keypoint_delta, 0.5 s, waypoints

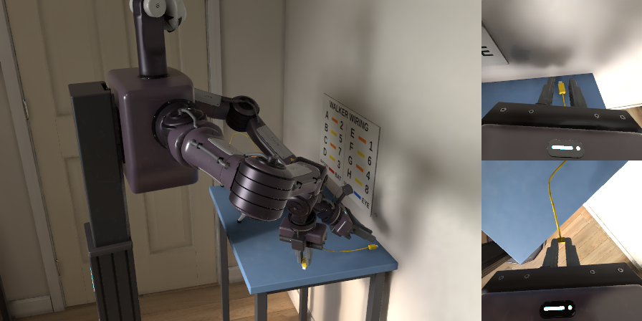R 155 707 1020, 10 97 23, 91 0 -42, 12. L 370 743 1190, 84 55 3, 3 0 -100, 25. Base. Camera 789, -1 38 92, 100 2 0

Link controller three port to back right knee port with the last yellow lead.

R499500500511500495490500505 L500531500500498501502498489 B500500500
